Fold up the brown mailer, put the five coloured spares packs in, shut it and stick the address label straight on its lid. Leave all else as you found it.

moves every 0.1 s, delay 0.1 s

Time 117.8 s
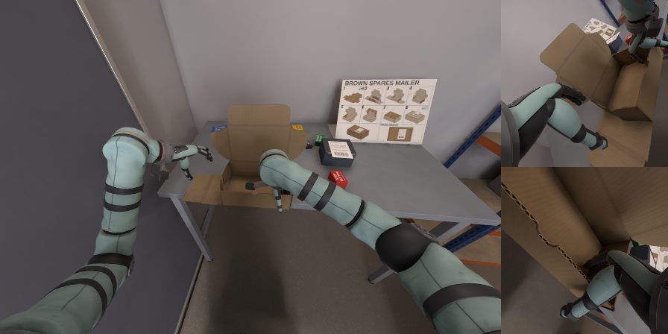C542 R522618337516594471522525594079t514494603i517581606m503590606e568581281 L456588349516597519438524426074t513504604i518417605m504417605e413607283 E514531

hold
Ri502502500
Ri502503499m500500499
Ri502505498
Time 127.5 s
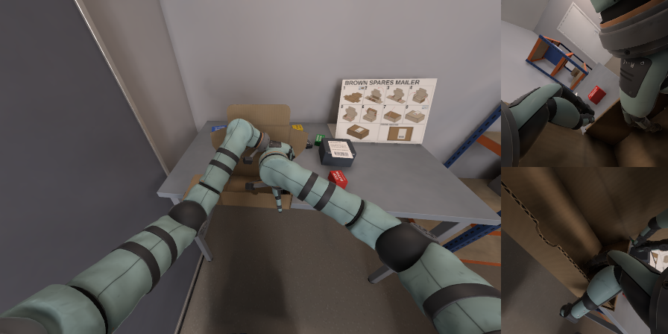C542 R521618337516594471522525594078t514494602i518580606m504590605e567581281 L528598361536593504407536503000t512466604i518458605m504459605e458590303 E514531

hold
hold
Ri501501500
hold
Ri501500500
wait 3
Ri501499501
Rm499500501
hold
Ri501499500
Ri501500500
Ri501501500
Ri501500500
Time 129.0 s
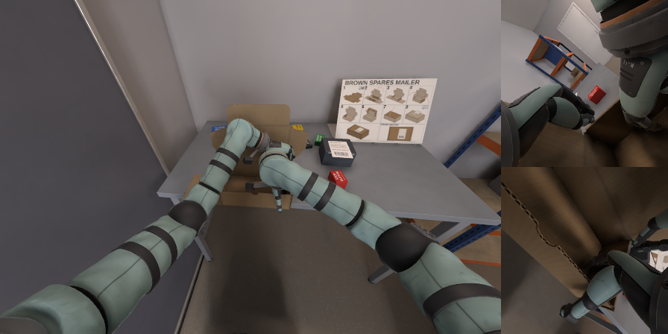C542 R521618337516594472522525594078t514494602i517579607m503590606e567581281 L528598361536593504407536503000t512466604i518458605m504459605e458590303 E514531

Ri501501499m499500499
Ri502502499
Ri501501500
Ri501500501
hold
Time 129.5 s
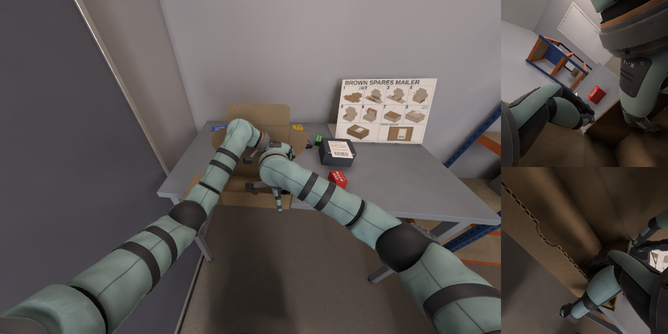C542 R521618337516594471522525594078t514494602i517579606m503590605e567581281 L528598361536593504407536503000t512466604i518458605m504459605e458590303 E514531

Ri501501500
Ri502503499
hold
Ri502504499
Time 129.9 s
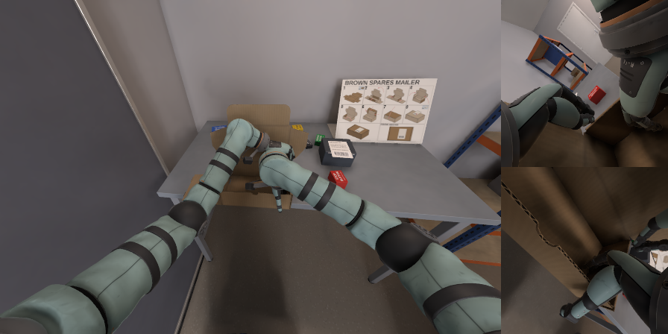C542 R521618337516594472522525594078t514494602i517579606m503590605e567581281 L528598361536593504407536503000t512466604i518458605m504459605e458590303 E514531

Ri502503499m500499500
Ri501502500
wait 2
Ri502503499
Ri502504499m499500501
hold
Ri502505499
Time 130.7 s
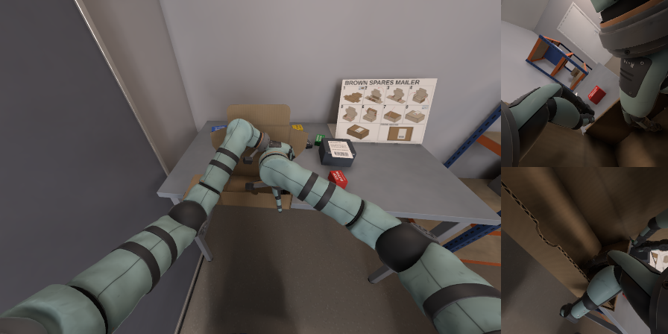C542 R521618337516594471522525594078t514494602i517579606m504590605e567581281 L528598361536593504407536503000t512466604i518458605m504459605e458590303 E514531

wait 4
Ri501504499
hold
Rm499499499
hold
Ri501503500
hold
Ri501502500
hold
hold
Rm500500501
hold
hold
Ri502503499
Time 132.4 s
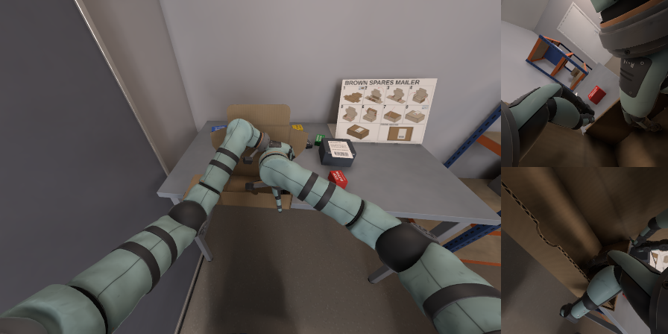C542 R521618337516594471522525594078t514494602i517580606m504590606e567581281 L528598361536593504407536503000t512466604i518458605m504459605e458590303 E514531

Rm499500500
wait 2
Ri501502500
hold
Ri501501500
hold
Ri501501500
Ri501500501
hold
Ri501500500
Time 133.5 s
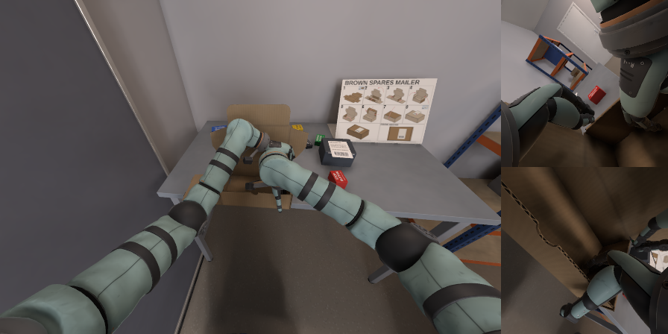C542 R521618337516594471522525594078t514494602i517579607m503590605e567581281 L528598361536593504407536503000t512466604i518458605m504459605e458590303 E514531

hold
Ri501502499
Ri501501500
Ri501500500
hold
hold
Rm499500499
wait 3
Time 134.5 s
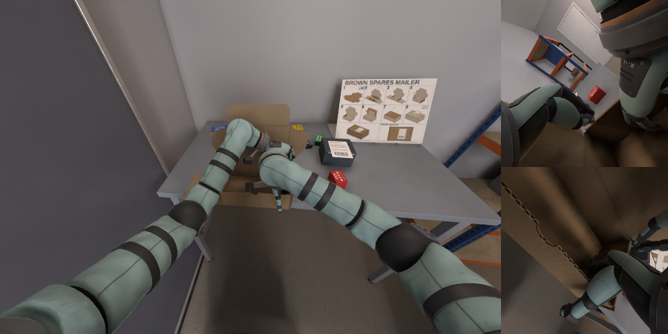C542 R521618337516594471522525594078t514494602i517579606m503589605e567581281 L528598361536593504407536503000t512466604i518458605m504459605e458590303 E514531

hold
Ri501499501
Rm500500501
hold
Ri501502499
Ri502503499 L501502499
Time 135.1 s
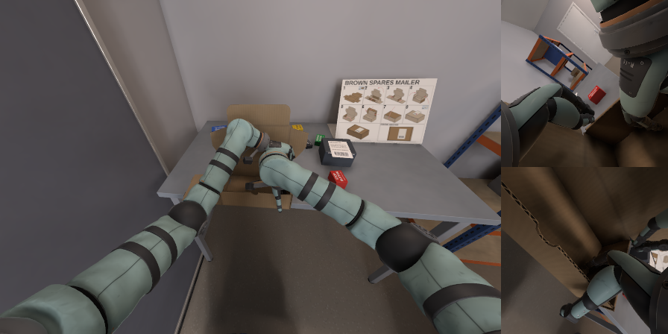C542 R521618337516594472522525594078t514494602i517579607m504589605e567581281 L528598361536593504407536503000t512466604i518458605m504459605e458590303 E514531

Ri502504499 L503507499
L503509499
L502508500
Ri501504499m499500500 L501507500500499500500e496500501
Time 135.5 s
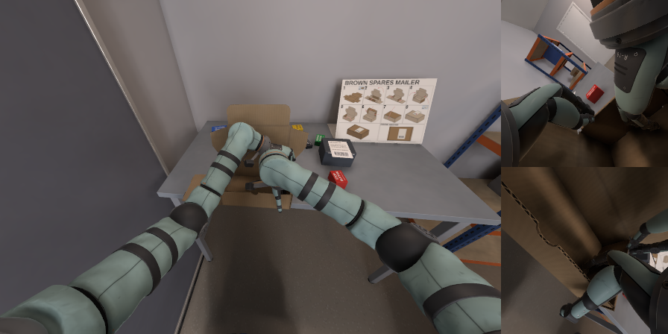C542 R521618337516594472522525594078t514494602i518579606m504590605e567581281 L529602361536593504407536503000t512466604i518458605m504459605e458591302 E514531

L500507500i499506498m500502500e494499501
L500510500t501493498i499508497m500503500e497501500
L501512500
L501513500
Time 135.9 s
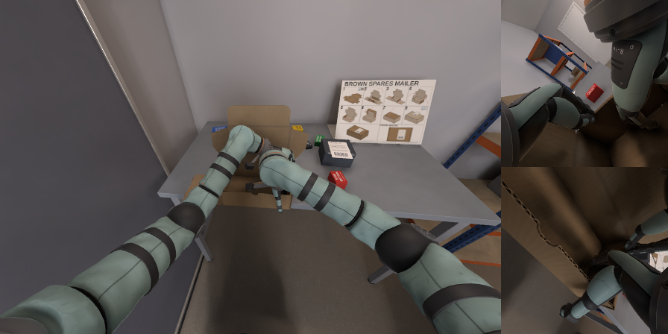C542 R522618337516594471522525594079t514494602i517581606m503590605e567581282 L530603361537593505407536503000t512466604i518458605m504462603e457591303 E514531

hold
L500513500m500500501
Ri501502500
Ri501501500
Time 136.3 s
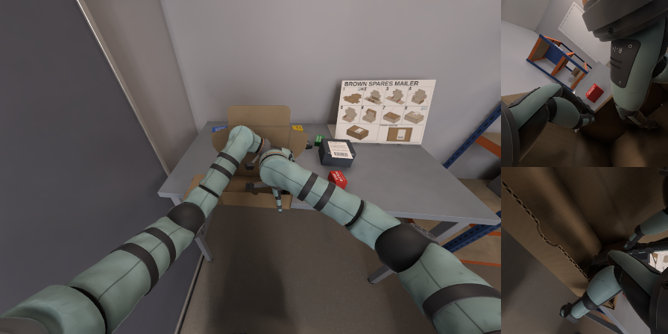C542 R522618337516594471522525594079t514494602i518581606m503590605e567581282 L530603362537593505407537503000t513466604i518458605m504463603e457591304 E514531

Lt501492497i499509496
Lt501491496
Rm500500499 Lt501490496i498510496m500501500
Lt501489496i497512495
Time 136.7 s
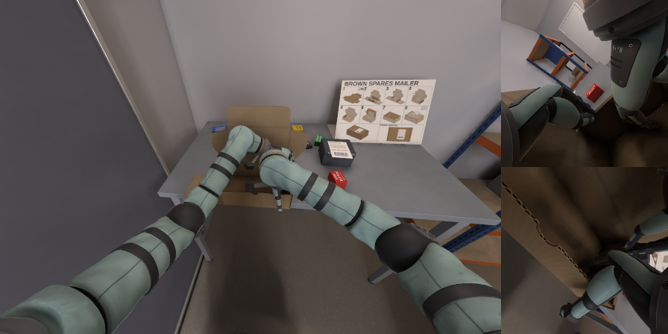C542 R522618337516594471522525594079t514494602i517580606m503590605e567581282 L530603362537593505407537502000t513465604i519457606m504463604e457591304 E514531

Lt501489496
Lt501488495i498513494m500502499
Rm500500501 L501512501t502487495i499514494
Ri501501500 Lt502486494
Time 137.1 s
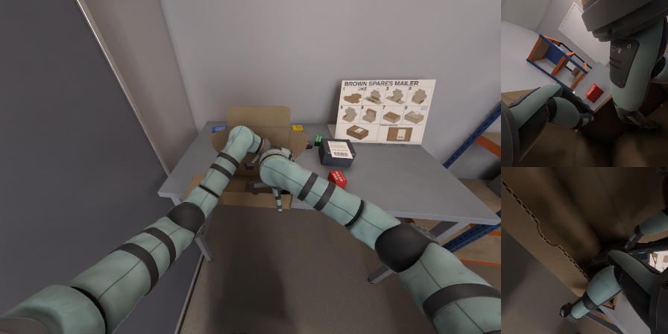C542 R522618337516594471522525594079t514494602i518581606m503590605e567581282 L530603362537593505407537503000t513464604i519458606m504464603e457591304 E514531

Ri501501500 Lt501486494i495514494m500502499
Lt501486494i495514493
Lt502485493i495515493m501502499
Lt502484493
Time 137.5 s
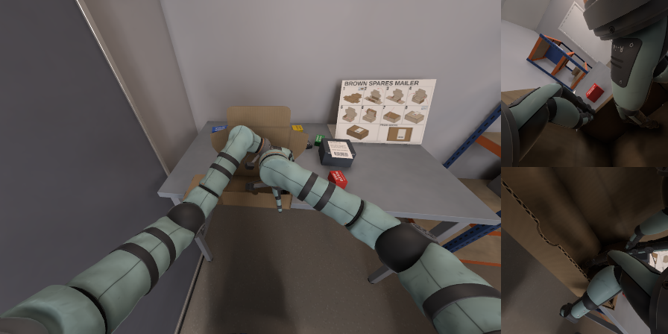C542 R522618337516594472522525594079t514494602i518580606m503590606e567581282 L530603362537593505407537502000t512462603i520458605m503464603e457591304 E514531

Lt503484492i496517492m501503498
Lt503483492i497518491m500504498
Lt503482491i496519491m500505497
Rm500500499 Lt503481490i496519490
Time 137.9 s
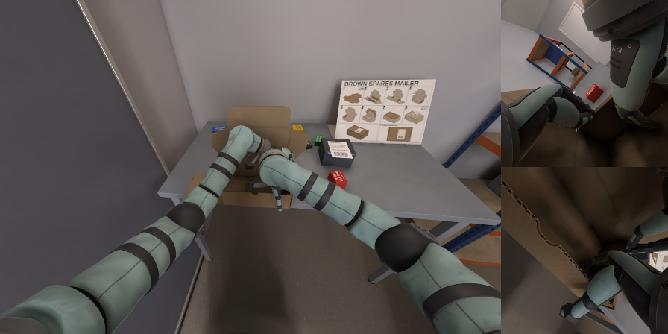C542 R522618337516594471522525594079t514494602i518580606m503590606e567581282 L530603362537593505407537503000t513461603i519458606m504464603e457591304 E514531

Lt503480490i496520490
Lt503479489
Lt504479488i496521488m501505497
Rm500500501 Lt504478488i496522488
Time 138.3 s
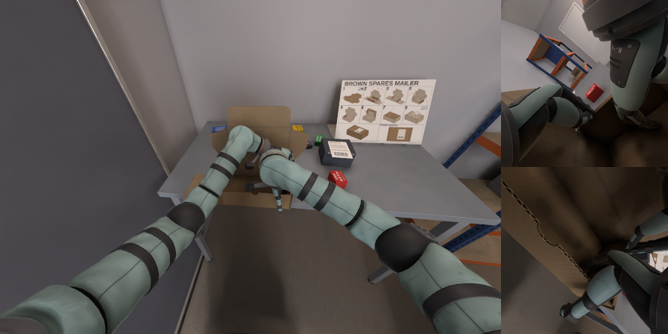C542 R522618337516594471522525594079t514494602i518580606m503590605e567581282 L530603362537593505407537502000t512461603i519458606m503464603e457591304 E514531

Lt504477487
Lt504476486i496524487m500506496
Ri500501500
L501513500
L501514500
L501515500
Ri500502499
L501509500
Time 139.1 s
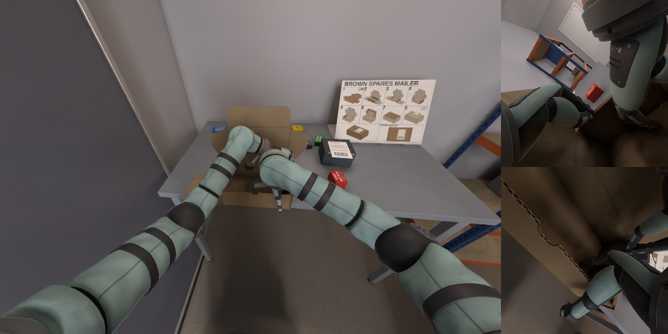C542 R522618337516594471522525594079t514494602i517581606m504590606e568581282 L530603362537593505407537503000t513460603i519457606m504464603e457591304 E514531

L501502500
Ri501502500 L501494500
Ri501502500 L501487500
L500487499t502488495i498511495m500500499
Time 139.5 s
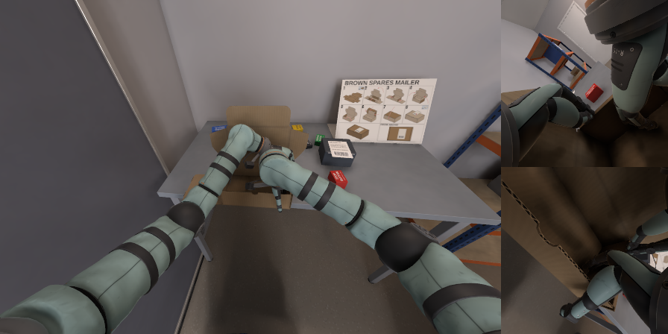C542 R521618337516594471522525594078t514494602i517580606m504589606e567581281 L529602361536593504407536502000t513460603i518459605m504464603e456591303 E514531

Rm500501499 L500493499t502492497i498507497m500499500
Lt502491496
Lt503484492i498515493m500502499
Rt499500501 Lt503479488i498519490m500504497
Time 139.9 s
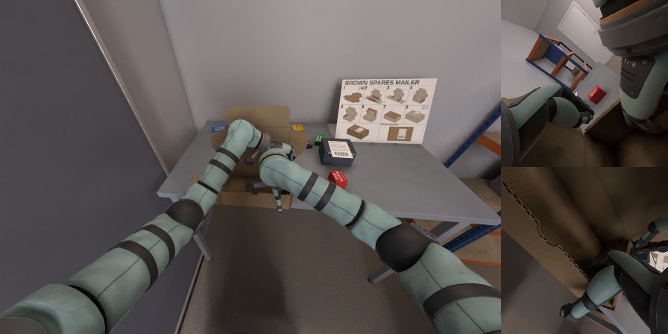C542 R521618337516594472522525594078t514494602i517580606m504590605e567581281 L529599361536593505407536503000t513461603i517457606m504463603e456589304 E514531

Rm499500500 Lt504477487i499521489m500505497
Lt503481489i499518491m500503498
Rt500501500 Lt502489494i499510496m499501500
Lt500498498i500504499m499498501
Lt499505500i500499500m499497502
Lm500496502
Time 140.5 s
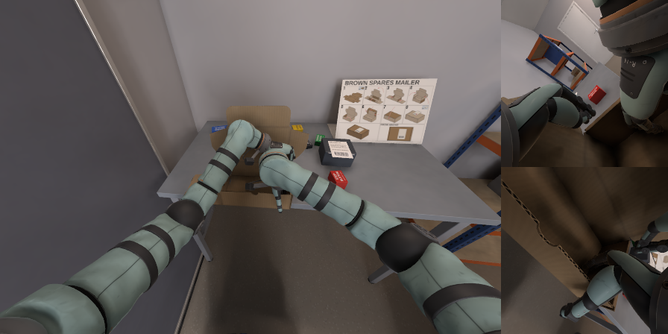C542 R521618337516594472522525594079t514493602i517580606m504590605e567581281 L529599361536593505407536503000t513459602i521461605m503462603e456589304 E514531

Lm500497502
Rt501500500 L501500499
Li500501500m499497502
hold
Rm499500501 Li500501500
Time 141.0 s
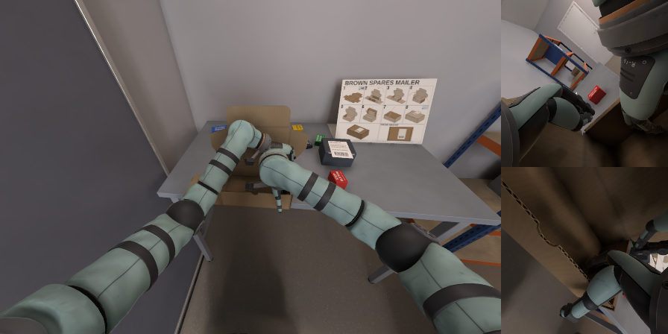C542 R521618337516594472522525594079t514493602i517580606m504590605e567581281 L530599361536593505407536503000t512461601i519457605m503462603e456589304 E514531

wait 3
Lt499503500
Ri502502500
hold
Rm499500499
hold
Lt499502501
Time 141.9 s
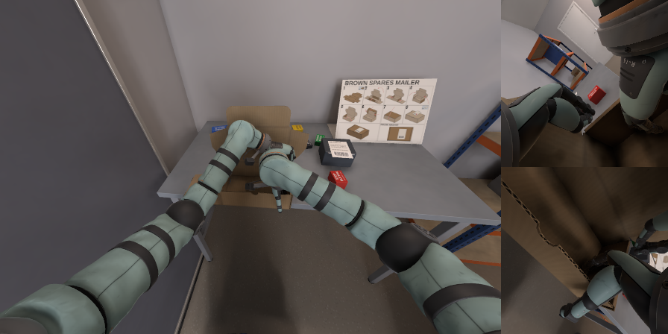C542 R521618337516594472522525594079t514493602i517579606m503590605e567581281 L530599361536593505407536503000t512463601i520458606m503460605e456589304 E514531

hold
Ri502503499
hold
Lt499500501
Ri502504499
Lm501500499
Lt499500500m501501499
Ri501503500 Li499501499
